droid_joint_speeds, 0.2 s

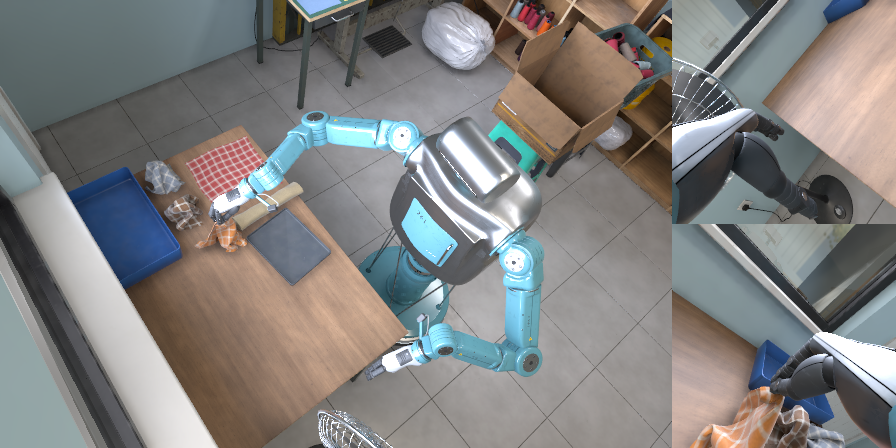R joints 59 57 -42 94 31 -61 47, 650 -413 194, 31 -8 -95, 91 -24 32, 0, tips 17 41 125, 21 48 125, 7 48 126. L joints 30 46 -26 125 35 -77 29, 492 230 105, 7 -2 -100, -96 25 -7, 96, tips 15 12 123, 21 -106 124, 5 -106 126. Torso joints 256. Base. Camera 948 261 1505, -39 -31 -87, -78 61 13

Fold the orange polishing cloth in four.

[-0.04, 0.08, 0.06, 0.10, 0.00, 0.05, 0.04, 1.00, 0.000, 0.000, 0.000, 0.000, 0.000, 0.000, 0.000, 0.000, 0.000, 0.00, 0.00, 0.00, 0.00, 0.00, 0.00, 0.00, 0.00, 0.000, 0.000, 0.000, 0.000, 0.000, 0.000, 0.000, 0.000, 0.000, 0.000, 0.000, 0.000, 0.00]
